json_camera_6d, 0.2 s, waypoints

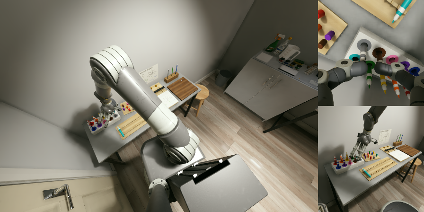R -400 58 908, -17 49 86, -39 76 -51, 10, tips 0 -18 158, 30 123 159, 0 16 160, -30 123 159. Base. Camera 1702, 0 -53 -85
{"arm": {"position": [-0.400, 0.058, 0.908], "rotation": [0.903, 0.426, -0.058, -0.393, 0.763, -0.513], "gripper": 0.010, "thumb": [0.000, -0.018, 0.158], "index": [0.030, 0.123, 0.159], "middle": [0.000, 0.016, 0.160], "ring": [-0.030, 0.123, 0.159]}, "base": [0.000, 0.000, 0.000]}

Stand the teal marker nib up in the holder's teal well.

{"arm": {"position": [-0.384, 0.087, 0.881], "rotation": [0.867, 0.455, -0.202, -0.488, 0.695, -0.528], "gripper": 0.011, "thumb": [0.000, -0.018, 0.159], "index": [0.030, 0.125, 0.157], "middle": [0.000, 0.016, 0.161], "ring": [-0.030, 0.124, 0.158]}, "base": [-0.001, 0.000, -0.001]}
